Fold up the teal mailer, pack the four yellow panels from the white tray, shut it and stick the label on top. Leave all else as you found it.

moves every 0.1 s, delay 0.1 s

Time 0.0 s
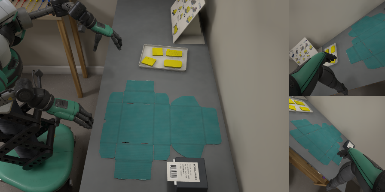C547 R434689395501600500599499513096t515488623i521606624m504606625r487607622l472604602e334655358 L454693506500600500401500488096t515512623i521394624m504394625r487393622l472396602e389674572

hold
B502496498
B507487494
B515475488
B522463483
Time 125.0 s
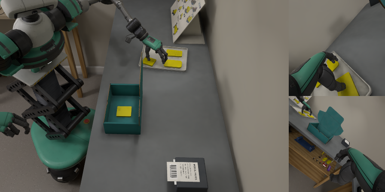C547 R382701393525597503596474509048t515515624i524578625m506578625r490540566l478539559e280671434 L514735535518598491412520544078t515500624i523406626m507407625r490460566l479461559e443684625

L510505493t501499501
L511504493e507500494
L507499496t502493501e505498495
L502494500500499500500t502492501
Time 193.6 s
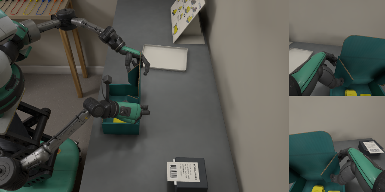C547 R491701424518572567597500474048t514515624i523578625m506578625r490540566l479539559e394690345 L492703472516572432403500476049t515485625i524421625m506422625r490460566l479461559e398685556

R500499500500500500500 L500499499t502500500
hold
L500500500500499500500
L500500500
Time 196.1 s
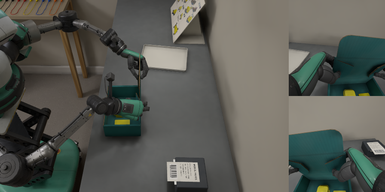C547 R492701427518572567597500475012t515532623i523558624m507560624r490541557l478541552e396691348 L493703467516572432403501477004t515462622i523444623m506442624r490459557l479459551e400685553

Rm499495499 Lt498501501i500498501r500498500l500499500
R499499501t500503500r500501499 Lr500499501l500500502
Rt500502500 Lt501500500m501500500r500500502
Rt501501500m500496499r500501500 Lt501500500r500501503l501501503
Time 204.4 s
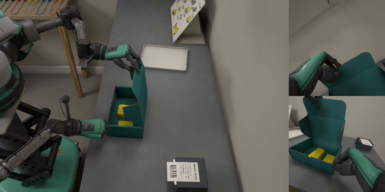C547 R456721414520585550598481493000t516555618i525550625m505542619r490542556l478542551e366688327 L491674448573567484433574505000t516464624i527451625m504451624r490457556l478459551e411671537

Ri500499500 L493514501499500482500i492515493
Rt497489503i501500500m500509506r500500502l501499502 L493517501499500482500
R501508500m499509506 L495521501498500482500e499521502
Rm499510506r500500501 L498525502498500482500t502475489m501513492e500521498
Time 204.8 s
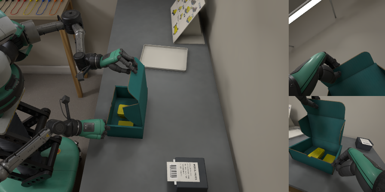C547 R455721413520585550598481493000t516554618i526550626m505542618r490542559l479541553e366688327 L488676448586549483451587504000t515463624i525450625m503450625r490457556l478459551e410679539

Rt496491503i500501500 L502530502499500483500
Rt496491504 L508532501499499485500
L514533500499499487500m498510494
Rm498511507 L519531499499500491500i497515493m497509496
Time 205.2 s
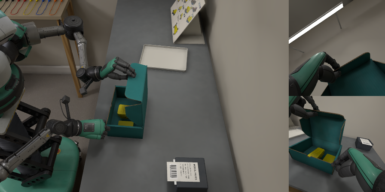C547 R456721413520585549598481493000t515553618i526549625m505541618r490542560l479540554e366688327 L487684448596522482477597501000t516462624i522450625m508450624r490457556l478459551e410687538

Rt497495503i499499500m499509506r499499501l500500501 L522530499500500494500e504512486
Rt499504499i497494498m499504504r499500500 L519525500m498512494
Rt501513494i495489495m499500501r500500498l500500499 L513519500501499501500i495516492m499515492
Rm499499500l500501498 Lt503474488i495514493
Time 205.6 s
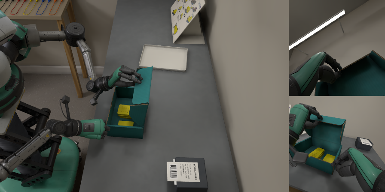C547 R455721413520585549598481493000t515554618i527549625m505541619r490541561l479540555e366689327 L493691447598509482491600500000t515463624i525449626m506446626r490457556l478459551e412692532

Rr500501497
Rt502508496m500498499l500501498
Rr500501498l500501498
Rt503508496i494490495m501498498r500501498 L501508501501500506500t501487495i497508497m500509496
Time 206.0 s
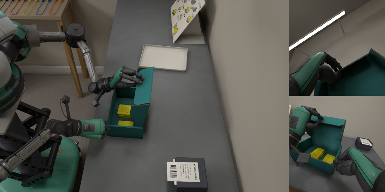C547 R456721413520585550598481493000t515560616i526547625m504542620r490542558l478541553e366689327 L494692447598508482492600500001t516462624i525448626m505445626r490457556l478459551e412693532

Rt503508495m501497498 L495502501501500508500t499500500i499500500m499500500
Rt502502499i495493496m501500500r500501498l500501498 L490495502501500509500t500501500i500499500m500499500
Rt500493504i497497499m500504503r500501498 L488488502502500510500t500501500i500499500m500498500
Rt498486507i498501500m501508504r499501498 L489483501502500511500t500502500i500498500m500498500
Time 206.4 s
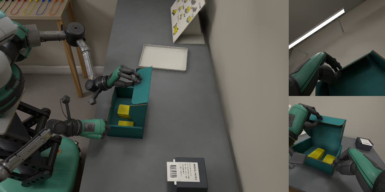C547 R456721414520585550598481493000t516561616i526547624m505542620r490543556l478542551e366689327 L491691448598513482487599500004t515464624i525446626m505444627r490457556l478459551e411692534

Rt497484508i499502500m500508504r499500500l500499500 L490482501501500513500t500503500i500498500m500497500e497483511
Ri499501499m500508504r500499503l501498502 L489484500502499516500t500508500i500491499m500492499r500500503l500500502e498480508
Ri500500499m500508504r500498504l501498504 L487486497505497518500t500513500i499487498m500487499r500501504l500501503
Ri500500499m500508503r500499504 L485487495507497519500t500517500i498478498m501484499r500502507l501502506
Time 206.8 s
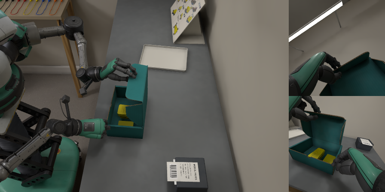C547 R456721414519585550598481493000t516559618i526549624m505543621r490543555l478542550e366688327 L485684448594530483469595502011t515467624i526442626m505440626r490457556l478459551e410685539

Rr500499503l501499503 L484487495508497519500t500515501i499483500m501486500l500501504
Rt496486505 L486486496508497519500t500508500i499490501r500500504
Rt497496501i498495499m500502501 L490484496507498520500r500500502l500500502e503474492
Rt499506495i496490496m499496498 L496482496506498520500r500500502e503473490
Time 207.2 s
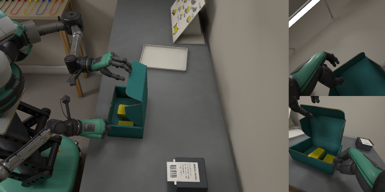C547 R456721414519585550598481493000t517558619i526550624m505545621r490542560l479540554e366688327 L479680447583555491445583509047t515484625i524421625m506423626r490459563l478460556e411678538

Rt500511492i495488495m500494496r500501498l500501498 L501480497506499520500e502474489
Rt501510493m500494497r500501497 L505479497505500521500r500500502l501500502
Rt502507496i494490496m501497499 L510479498504500521500
Rm500497499r500501498l500501498 L515482497504500521500
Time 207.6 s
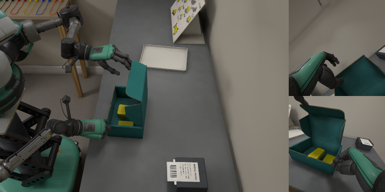C547 R456721414519585550598481493000t517563615i526547623m505542619r490542558l478541553e366688327 L478672446564577498424564514048t515484624i524421626m506422626r490459565l478461558e412667533

L522486496504500520500
Rt500507496i493489495m499497499 L529493496504500520500
Rt498503498i494491495m499499499r500501498l500501499 L536500496503500520500r500501500
Rt497496503i497494496m499503501l500501498 L532502497502500516500
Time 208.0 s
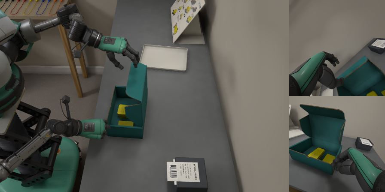C547 R456721414519585550598481493000t518562616i526548624m506542619r490543556l478542551e366688327 L485667445539592503409538517048t515484624i524421626m506422626r490459566l479460559e414661523

Rt497488506i500497497m499508503r499501498 L518503498
Rt498482509i501503500m500510505
Rt499492504i499499499m500504502r500499502l501499502 L500500501
Rt500503498i497494498m500498499
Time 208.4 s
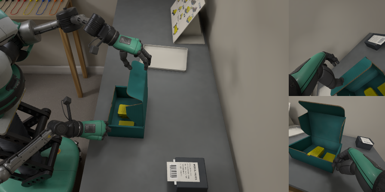C547 R456723413518585549598483493000t516560617i525547622m505544620r490544554l478543549e366689327 L492667444525597504404524517048t515484624i524421626m506422626r490460566l479460559e415659514

Rt500499500i498495499m500500501r500499501
Rt500499500i497495499m500500501
R500500500t501502499i497495498m500499500 L501502500
R500500501t501505497i496493497m500498499
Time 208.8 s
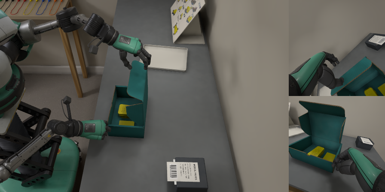C547 R456723414518585549598483493000t516560617i525546623m505543620r490543556l478542551e366689327 L492667444526597504405525517048t515484624i524421626m506422626r490460566l479460559e415659514

Rt503508494i496490496m500496498
Rt503509494i496490496
Rt502505497i497493496m500498499r500501499l500501499
Rt498498502i497497497m499503501r500501498l500501498
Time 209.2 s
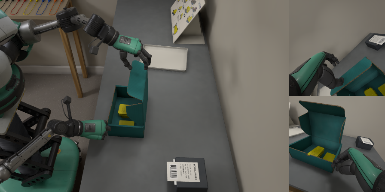C547 R456723414518585549598483493000t517561616i525546623m505542619r490543556l478542551e366689327 L492668444526597504405525517048t515484624i524421626m506422626r490460566l479460559e415659514

Rt497490506i498501499m499507503
R500503500t498484508i500505501m500510504r500501498 L503505500501500501500
R499509500i501504501r500499501l501499502 L509514500501501503500
R499511500t498485507r500498503l501498503 L514520500501501505500
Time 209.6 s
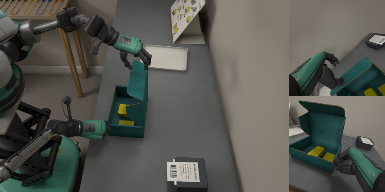C547 R456723414519585549598483493000t515559619i524547623m505544620r490544554l478543549e366689327 L493668445525597504405524517048t515484624i524421626m506422626r490460566l479460559e415659514

Rt498489505i500499500m500505503r500498505l501498504 L515520500501501505500
Rt499497500i498496498m500501501 L507520500501501506500e501502494
Rt499496500i498497499m500501501 L494523501502501509500e500504500
Rm500501502l500500501 L490524501502500511500
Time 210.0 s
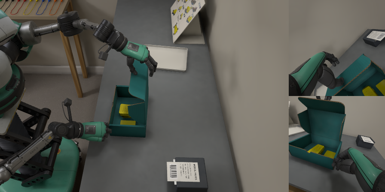C547 R456726414518585549598483493000t516559620i525548623m505545620r490542559l479540553e366690327 L497677444518598506403516519048t515484624i524421626m506422626r490460566l479460559e416662510

Rt502512492i496490496m500493497r500500499l500501500 L496524500503500513500
Rt502512492r500501498l500501498 L499523500503500514500t499501501
Rt502512492i495490497 L495523500503500513500
Rt501504498i497496499m499499500r500501497l500501498 L493518501502500509500
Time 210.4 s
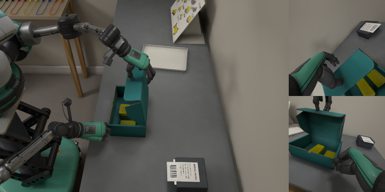C547 R456726414519585549598483493000t516560618i525545622m505543620r490542559l478541554e366690327 L494685445503600509402501519047t516484624i524421626m506422626r490460566l479460559e416664506

Rt499496503i498499499m499503502l500501498 L495509501501500504500t499500500
Rt500488506i502500498m500509504r500501498
Rt500486507i501503499m500509504 Lt499499500
Ri501503499m500508503r500499502l501499502
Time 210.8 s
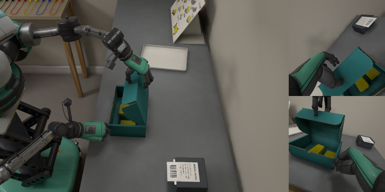C547 R456726414518585549598483493000t515559619i524547623m504543620r490543556l478542550e366690327 L492690445491599511402490519049t515485625i524421626m506422626r490460566l479460559e416665504

Rt498487505i501502500r500499503l501499503 L499503501t500500499i500505500m500506500
Rt498485505i501502501m500507503r500498505l501498504 L496506502
Ri502502501r500499504l501499504 L494509502i500505500
Rt497485505r500499504 L494509502t500499501i500501500m500501500
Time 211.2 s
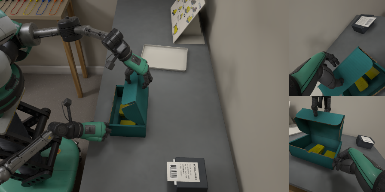C547 R456726414519585549598483493000t516559620i525549622m505545621r490542559l478541553e366690327 L491691445492599511402490519045t515485624i524425626m506426626r490460566l479460559e416665505

Ri501502501l500499502 L494509502t500493500i500503499m500502499r500500499l500500499
Rt496486504i501502501l500499502 L493509502t500492500m500502499r500500497l500500498
Rt496486504r500500501 L489509502499500496500
Ri502502501m499506503 L485511503498500491500l500500498
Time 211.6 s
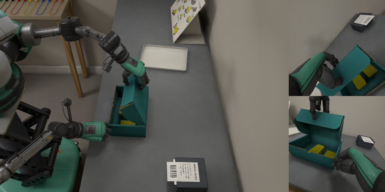C547 R456726414518585549598483493000t516558621i526549623m505546621r490541562l479539556e366690327 L488694445492599511402490519039t515482624i524428625m506429625r490460565l479460559e417668509

Rt495488504i502501501m499505503 L480514504497500484500r500499498e497512540
Rt495488504r500500499l500501499 L478516505496500479500
Rl500501498 L477520505495500477500
R501499499r500500498 L478522504495500476500
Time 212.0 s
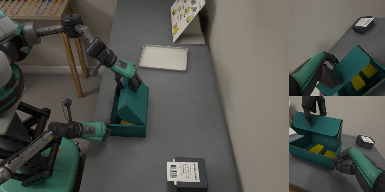C547 R456726414518585549598483493000t516556621i527549623m504545621r490541563l479539557e366690327 L481699446512599507402510519038t516481624i524427625m506429625r490459563l478460557e416672523

R501496495 L479523503495500477500t499495500i499505500m500503500
R501491490 L482523503495500478500
R499486483 L485522503495500479500
R497481475 L487520502496500481500t500494499m500503499e494517512
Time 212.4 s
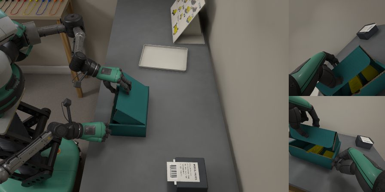C547 R456724412518585549598483493000t516555621i527549623m504545621r490541561l478540555e365689327 L474707447543590501411542517037t515481624i524428625m506430625r490459562l478460557e412680534

R495480471 L490518502496500484500e495514508
R494482471 L492515501497500486500r500500499l500500499e496514506
R495486476 L494512501497501489500e497512503
R497490484 L496509500498501492500m500504499
